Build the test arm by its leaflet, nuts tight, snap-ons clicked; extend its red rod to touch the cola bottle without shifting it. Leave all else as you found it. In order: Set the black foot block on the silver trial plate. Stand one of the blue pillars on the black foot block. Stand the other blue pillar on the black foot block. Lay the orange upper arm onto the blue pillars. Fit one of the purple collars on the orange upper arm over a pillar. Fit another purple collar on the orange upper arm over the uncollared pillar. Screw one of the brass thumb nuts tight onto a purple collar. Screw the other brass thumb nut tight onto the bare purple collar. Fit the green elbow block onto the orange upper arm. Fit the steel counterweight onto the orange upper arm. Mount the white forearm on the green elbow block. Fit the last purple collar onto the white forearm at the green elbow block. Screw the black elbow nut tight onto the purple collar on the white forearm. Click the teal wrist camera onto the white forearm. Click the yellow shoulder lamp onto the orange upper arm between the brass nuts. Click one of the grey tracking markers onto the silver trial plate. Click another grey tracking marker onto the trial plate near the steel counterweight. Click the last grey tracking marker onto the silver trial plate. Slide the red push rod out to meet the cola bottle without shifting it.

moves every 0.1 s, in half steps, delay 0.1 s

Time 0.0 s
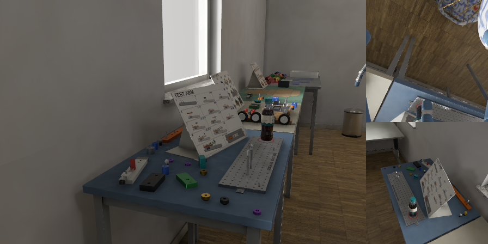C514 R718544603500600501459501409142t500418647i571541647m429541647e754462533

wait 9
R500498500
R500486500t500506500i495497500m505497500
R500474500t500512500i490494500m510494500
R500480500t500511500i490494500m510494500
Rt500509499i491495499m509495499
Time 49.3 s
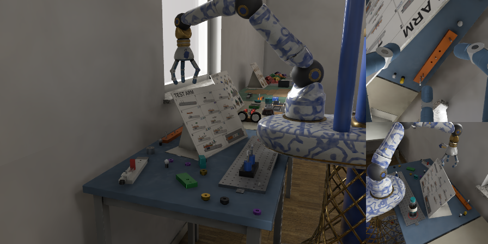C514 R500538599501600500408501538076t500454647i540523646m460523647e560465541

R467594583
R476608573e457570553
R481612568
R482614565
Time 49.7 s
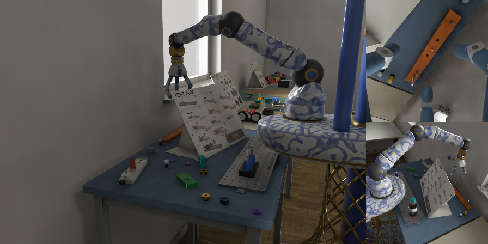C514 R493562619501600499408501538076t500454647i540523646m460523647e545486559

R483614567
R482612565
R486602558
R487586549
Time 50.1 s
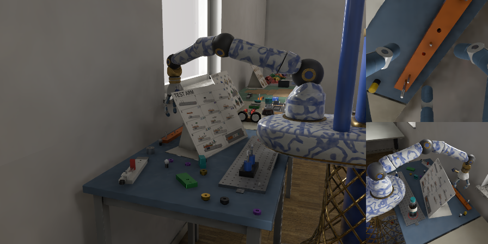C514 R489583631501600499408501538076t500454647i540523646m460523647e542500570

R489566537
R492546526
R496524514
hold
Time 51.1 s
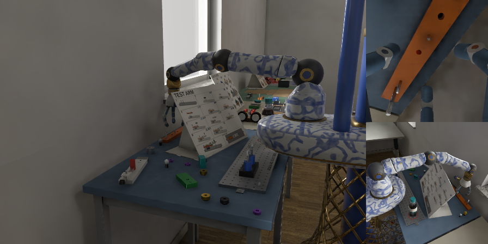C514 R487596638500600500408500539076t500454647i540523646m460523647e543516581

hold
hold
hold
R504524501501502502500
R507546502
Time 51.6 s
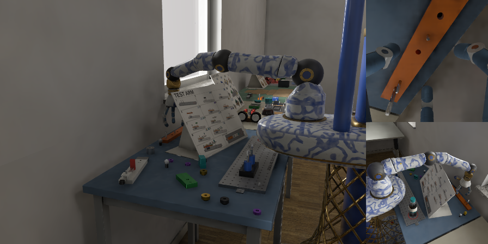C514 R487596639499600500408499539076t500454647i540523646m460523647e543517581

R505548503500502500500
R503540501
R500528500
R500518500
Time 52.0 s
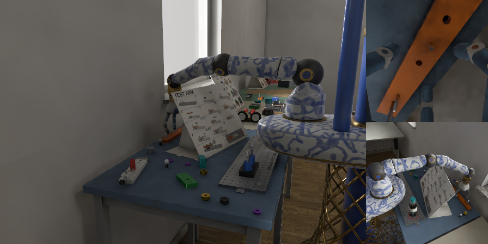C514 R488605639499600500408499540076t500454647i540523646m460523647e543521582

R500510500
hold
hold
hold
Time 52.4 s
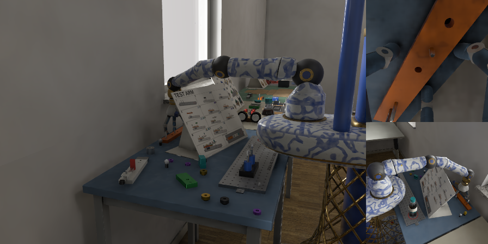C514 R488608639499600500408499540076t500454647i540523646m460523647e543523582

Rt500505500i496497500m504497500
hold
Rt500505500i496497500m504497500
Rt500505500i496498500m505498500
Rt500505500i496498500m505498500
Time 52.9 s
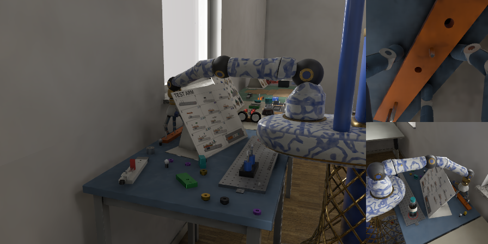C514 R488608639499600500408499540065t500460647i536520647m464520647e543523582

Rt500506500i496498500m505498500
Rt500506500i496498500m505497500
Rt500502500i496498500m505497500
Rt500500499i496497500m505497500
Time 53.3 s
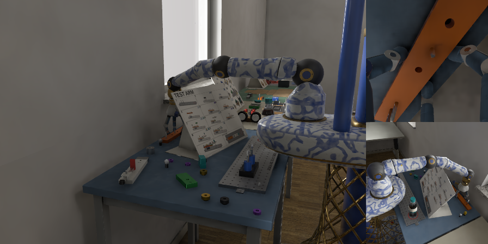C514 R488608639499600500408499540056t500464647i532519647m469518647e543522582

Ri496497500m505497500
Ri501500500m505496500
Ri501500500m505496500
Rt500500501m505496499
Ri499499500m502498499
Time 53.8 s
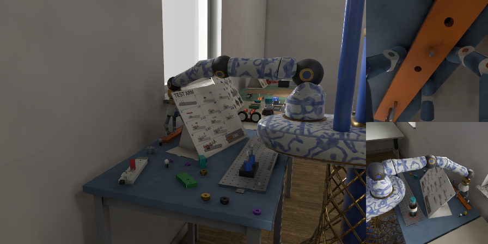C514 R488608639499600500408499540053t500463646i530518647m473516648e543522582

Rt500507498i491495497m509494496
Rt500515495i482490493m516490492
Rt500520493i478487490m521486489
Ri485488493m516486492
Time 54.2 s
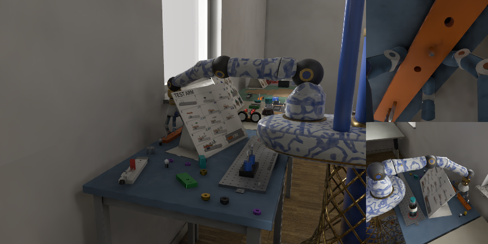C514 R488608639499600500408499540039t500464646i519515643m483515644e543523582

Rt500521493i492488496m511486494
Rt500519494i497488498m507486496
Ri497487497m506485495
Rt500520494i497486497m505484495
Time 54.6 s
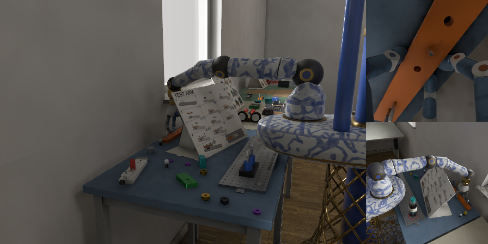C514 R488608639499600500408499540036t500464646i517514643m486514644e543523582

hold
R501482497i497486496m504483494e495488491
R504456492e493462479
R508424480500500500500i499487496m503483495e489434468
R513398468499500498500e494414451
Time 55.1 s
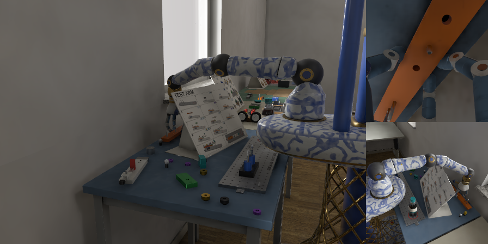C514 R488604638499600500408499540036t500462647i517512644m485512644e542519580

R516382459t500522492i500487497m501483496
R517378456499500496500
R519376456i501487498m500484496
R516376454
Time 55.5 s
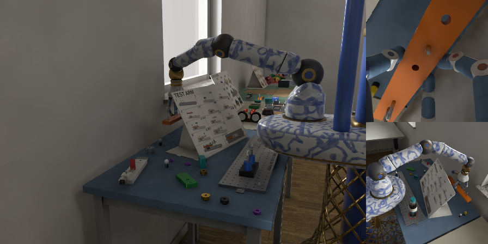C514 R492577629500600500408500540036t500461647i517511643m485511644e543493566

R518376454497500497500
R518376454e525440462
R523382448499500496500
R526392434499500496500
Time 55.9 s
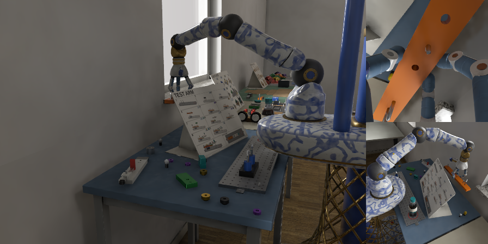C514 R495554620500600499408501539036t500461647i517511644m485511644e548481559

R536412418
R545438402
R551468390
R554494385499500498500
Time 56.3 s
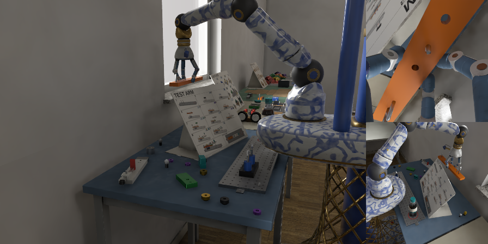C514 R504535599501600499408501539036t500461647i517511644m485511644e563462540

R554512385502500499500e577450429
R552524385
R550534386
R547546389499498498500
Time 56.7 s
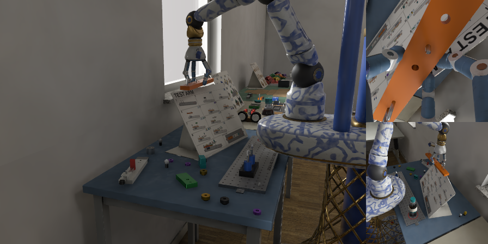C514 R516539574500600500408500539036t500461647i517511644m485511644e581452528

R543558395t500524492i502487498
R537566399
R533574404
R532578407498500501500
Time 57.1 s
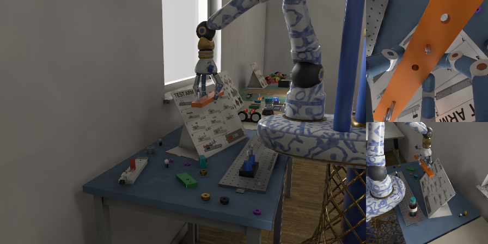C514 R523551553500600500407500538036t500461647i518511644m485511644e589450524

R528576414e497512459
R524564428
R519550443
R512534462
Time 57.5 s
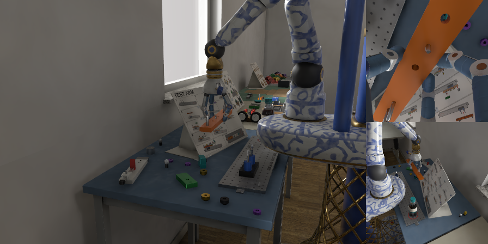C514 R530569533500600500407500538036t500461647i518511644m485511644e588453514

R507518478
R503506490
hold
hold
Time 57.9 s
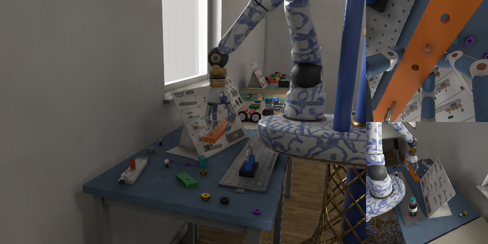C514 R532573528500600499407500538036t500461647i518511644m485511644e587454513

hold
B492501500
B478503500
B464506500
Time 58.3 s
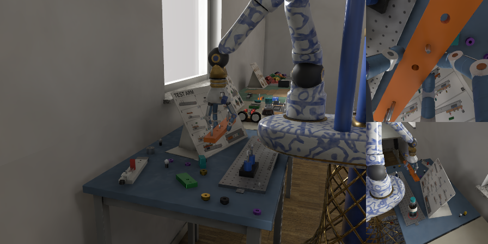C514 R533574527501600499407501538036t500461647i518511644m485511644e588454512

B455507500
B452507500
B455507500
B464506500
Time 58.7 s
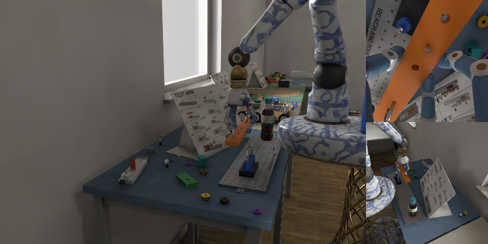C514 R551573517500600499407501538036t500461647i518511644m485511644e604454503

B477504500
B490502500
hold
hold
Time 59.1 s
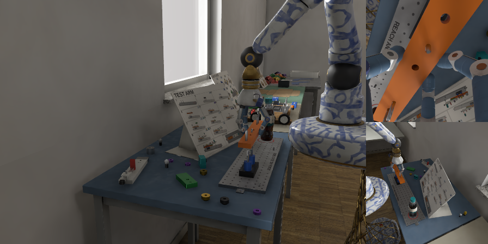C514 R558573512500600499407500538036t500461647i518511644m485511644e613454497

hold
hold
hold
R500514500
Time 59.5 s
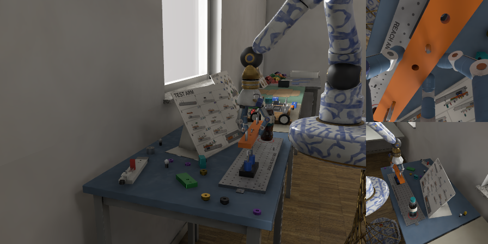C514 R558573512500600499407501538036t500461647i518511644m485511644e613454497

R500528500
R500530500
R500522500
R503510501
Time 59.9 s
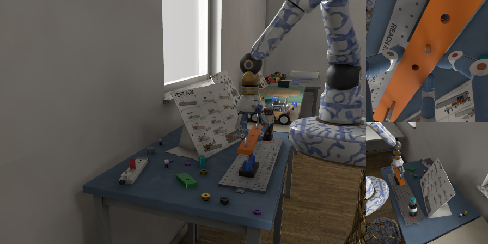C514 R557579512500600499407501538036t500461647i518511644m485511644e610456495

hold
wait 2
R500498500
hold
R501498497
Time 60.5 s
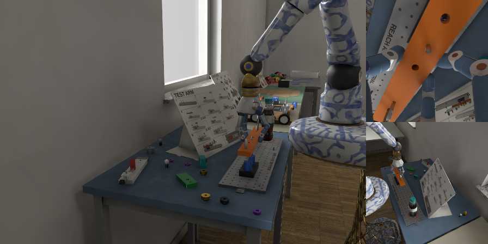C514 R558580512500600499407501538036t500461647i518511644m485511644e609456495

hold
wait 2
R499498503
R496500506497502497500
R495502504
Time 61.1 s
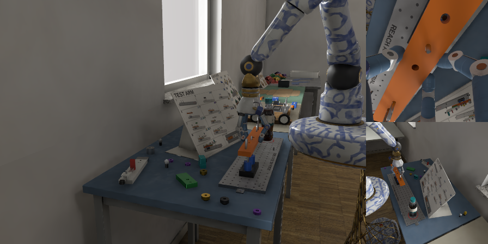C514 R558580512501600499407501538036t500461647i518511644m485511644e608457495

R496504501
R502506499
R502506499
R501504502
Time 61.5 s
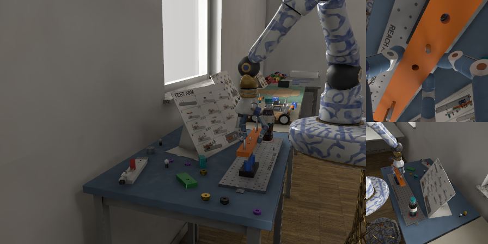C514 R557581512502600498408502539036t500461647i518511644m485511644e606458495

R501504502
R500506500
R500506500
R500508500
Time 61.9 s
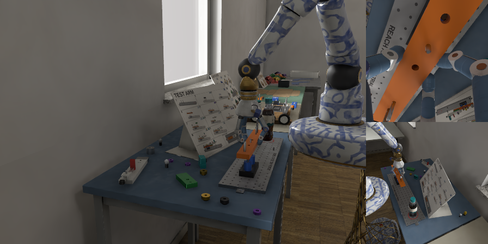C514 R557583512502600498408502539036t500461647i518511644m485511644e605458495

R500508500
R500508500
R500510500
R500510500
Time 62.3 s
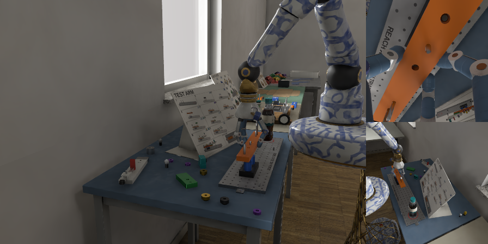C514 R557585512502600498408502538036t500461647i518511644m485511644e604459495

R500508500
R501508502
R501510502
R500510500
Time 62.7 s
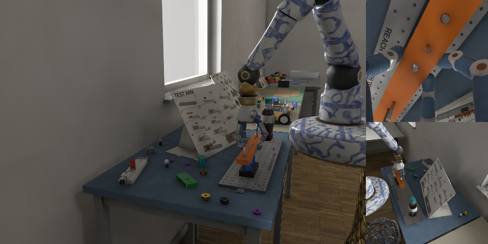C514 R557588512502600498408502538036t500461647i518511644m485511644e601461495

R500508500
R501508502
R503508501
R503508501
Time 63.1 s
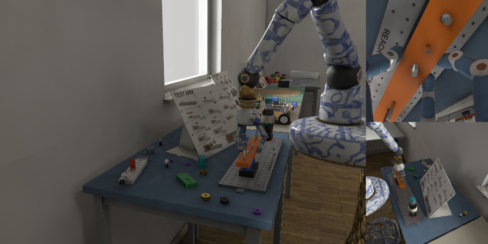C514 R557590512501600498408502538036t500461647i518511644m485511644e599462495

R501508502
R501508502
R501508502
hold
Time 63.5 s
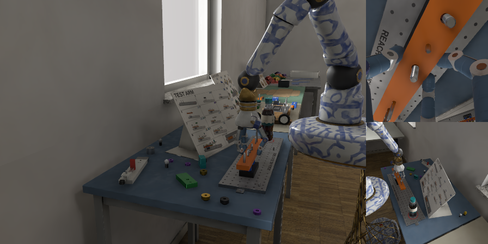C514 R557592512501600497408502539036t500461647i518511644m485511644e598463495

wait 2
R501500502t500515496i500493498m502495499
Rt500503500i500499500m500498500
Rt500499500i501500500m499500500
Rt500498500i501500500m498500500
Rt500498500i502500500m497500500
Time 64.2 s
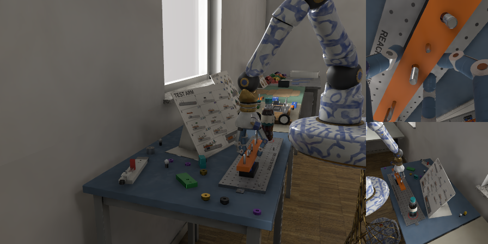C514 R557593513501600497408502539039t500459647i519512644m485513644e597463495

Rt500498500i503501500m496501500
Rt500494499i512506501m487505501
Ri518509502m479509502
Rt500497500i514507502m482507502
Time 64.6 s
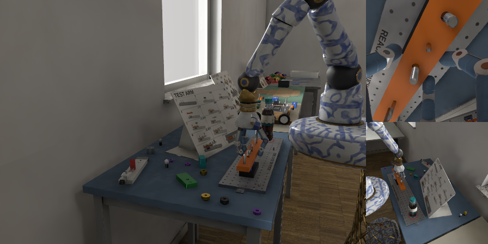C514 R557593513502600497408502539051t500455647i525515645m478515645e597463495

Rt500502500i507504501m490504501
Rt500504500
Rt500505500
R501492502t500504500
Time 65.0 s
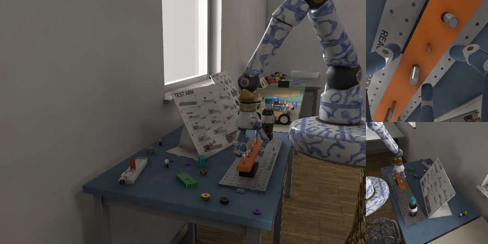C514 R557593513502600497408502538068t500455647i535520646m465521646e597463495

R502472506e522488497
R508460516
R513468533
R516480541
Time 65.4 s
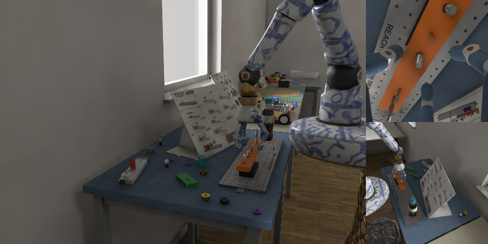C514 R559587517501600497408502538066t500458647i535520646m465521646e602459497

R513486533
R510490522
R504496511
hold
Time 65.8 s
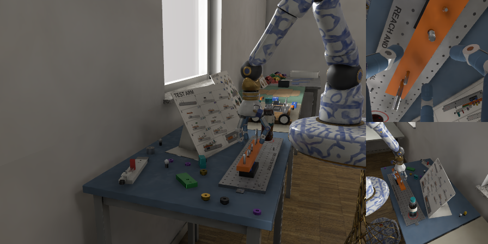C514 R561584522501600497408502538066t500459647i535520646m465521646e604457500

R500500500
hold
Rt500499501i502501501m499501501
Rt500491503i509505503m492505503
Rt500480503i521512503m480512503
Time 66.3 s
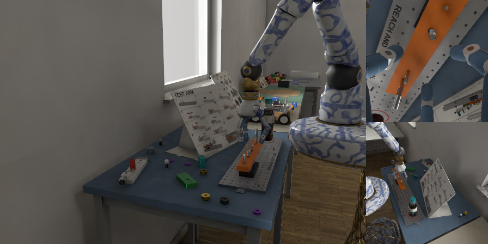C514 R561585522501600498408502538071t500456648i537522648m463522647e603457500

Rt500468501i529516501m472516501
Rt500471498i527516497m472516497
hold
Rt500489497i508505497
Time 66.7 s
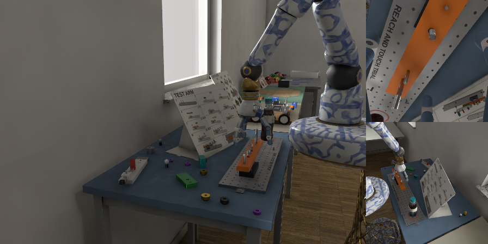C514 R561585522501600498408502538135t500425649i566538648m434538648e603457500

hold
Rm499500500
Rt500500499
R496500501t500507500i496497500m505497500
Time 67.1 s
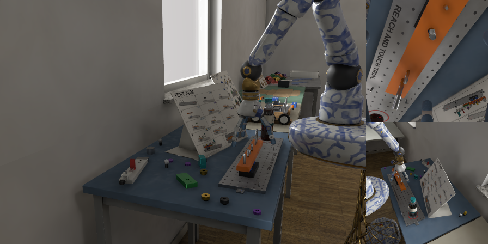C514 R561585522501600498408502538142t500417646i570541647m429541646e603457500

R482502504t500512500i491495500m510494500
R472504503t500513500i490494500m510494500
R468504505t500510500i490494500m510494500
R462504506t500507500i490494500m510494500
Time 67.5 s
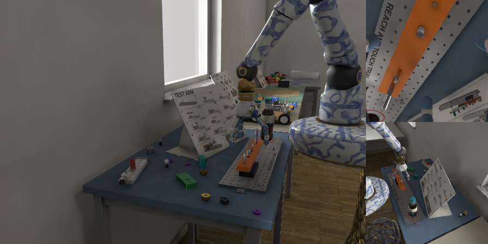C514 R556585523502600498408503539121t500432647i560535647m440534647e600460499

R453506505t500504500i490494500m510494500
R444506504501500502500t500504500i490494500m510494500
R442506505t500506500i490494500m510494500e466530488
R442508505t500508500i490494500m510494500e466532488
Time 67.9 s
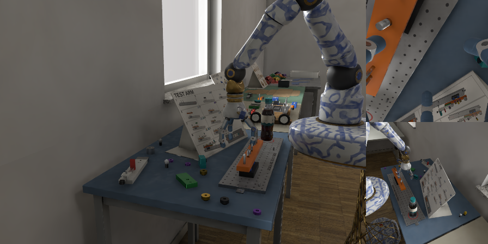C514 R544587524502600498408502539099t500438647i548528647m452527647e593466498

R441508501501500502500t500509500i490494499m510494499e466532494
R439508500t500509500i490494495m510494495
R439508500t500509500i490494491m511494491
R439508500t500508500i489494487m511494487
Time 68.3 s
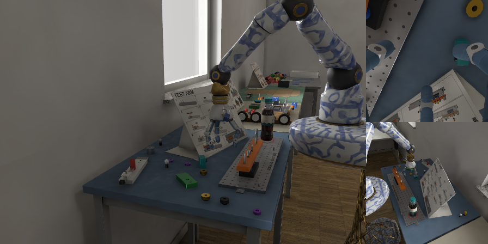C514 R532588524502600498408502539075t500447647i537521644m464521644e587471497

R439508500501498502500t500510497i490494490m510494490
R439510500t500511492i490495494m509495494
R437510502t500512489i497498498m503498498
R438510504t500512489i496498500m504498500
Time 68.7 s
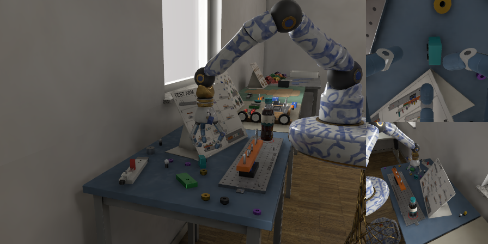C514 R519590524502600499408502538048t500461642i524514633m476514633e579480498

R439510508501500504500t500511493
R441512512t500508496
R444514517t500500502i498499499m502499499e468548517
R447516524t500498502i493496497m507496497
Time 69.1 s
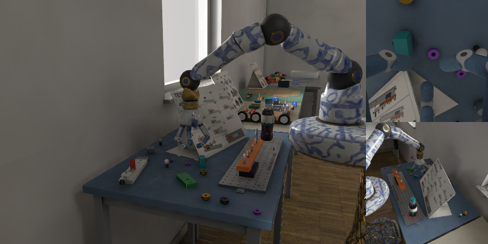C514 R505593526501600500408501538036t500473633i522513633m478513633e572489501

R448516528t500497500i500499500m500500499
R453516529t500504498i501501501m499501501
R461516528
R468514525m498501501
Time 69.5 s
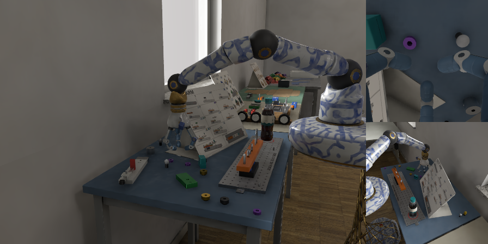C514 R494597533501600500408501538034t500473633i521512633m479512632e564503509

R472512524i501500500
R476510523
R483508518
R486506513
